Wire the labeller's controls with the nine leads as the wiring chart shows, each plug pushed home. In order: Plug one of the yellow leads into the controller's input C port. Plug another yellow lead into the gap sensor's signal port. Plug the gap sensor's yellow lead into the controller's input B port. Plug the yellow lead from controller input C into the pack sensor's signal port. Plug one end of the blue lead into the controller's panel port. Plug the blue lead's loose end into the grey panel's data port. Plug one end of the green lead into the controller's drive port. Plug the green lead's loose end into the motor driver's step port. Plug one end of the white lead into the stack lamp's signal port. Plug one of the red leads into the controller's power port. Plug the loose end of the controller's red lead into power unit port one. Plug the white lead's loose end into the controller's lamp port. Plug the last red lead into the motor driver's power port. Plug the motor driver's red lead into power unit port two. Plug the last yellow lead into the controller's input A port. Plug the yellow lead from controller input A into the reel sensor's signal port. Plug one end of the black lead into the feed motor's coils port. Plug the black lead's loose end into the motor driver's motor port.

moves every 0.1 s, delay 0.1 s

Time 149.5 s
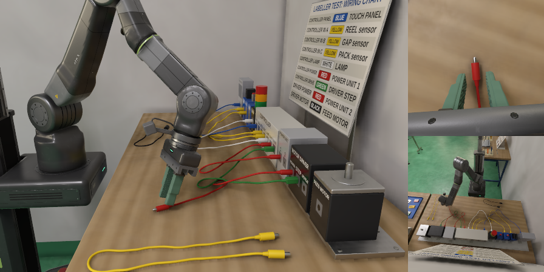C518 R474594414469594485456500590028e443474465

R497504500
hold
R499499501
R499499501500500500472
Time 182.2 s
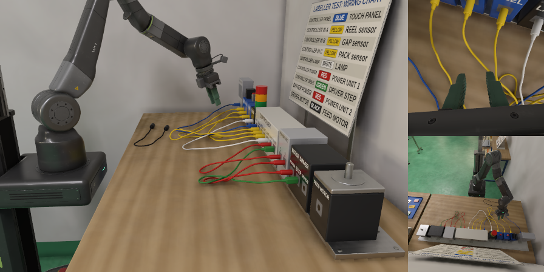C518 R505570572530594515547499412029e423464529

R432499505500472501500
R433500505500472500500
R434502504500473500500
R438506504500474501500
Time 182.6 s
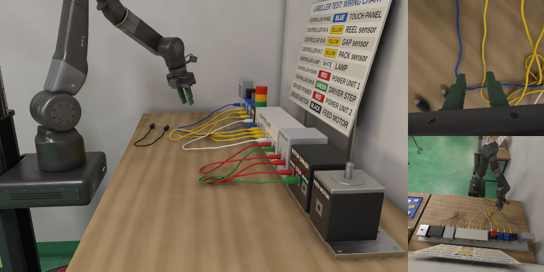C518 R477570574522594526578499437029e407456521

R444512504500475501500
R451519503500477501500
R457524503500479501500
R463525503501481501500
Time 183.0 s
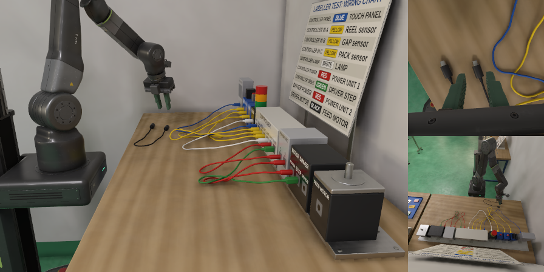C518 R454576575512594531595499468029e398453516

R469524502501484501500
R476519500500487500500
R483513500500491500500
R491506500500495501500
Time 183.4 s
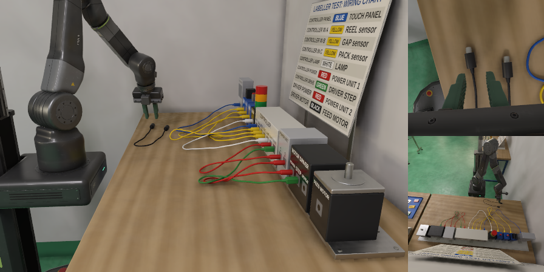C518 R442586576504594533599499490029e398454521

hold
R499500499
hold
hold
R501501501500500500505
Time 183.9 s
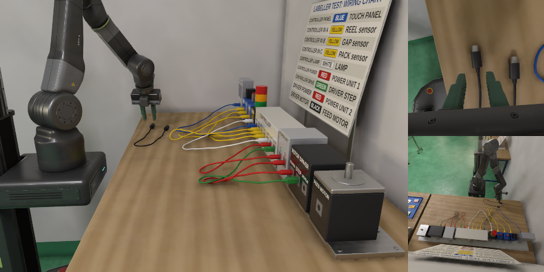C518 R440587576502594534600500493029e399455522

R501503503500499500500
R501505505501498500500
R501506506501498500500
R502508507500498500500
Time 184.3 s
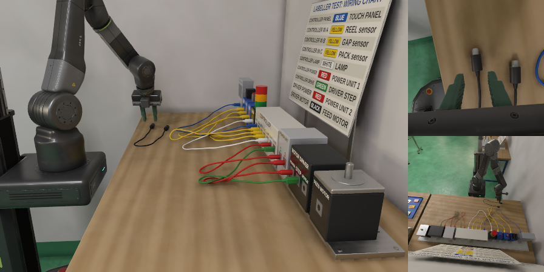C518 R441589577502594534600500495034e400455524

R502510508500498500500
R501515508
R500517507
R500514505
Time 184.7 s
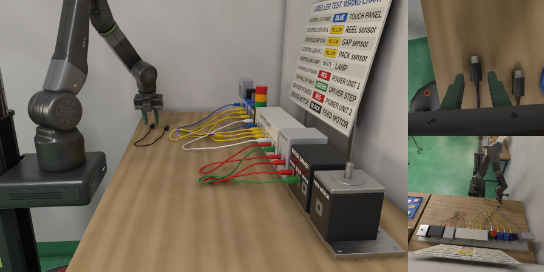C518 R441594581501594534600500497034e404458530

R500509503
R500504501
hold
hold
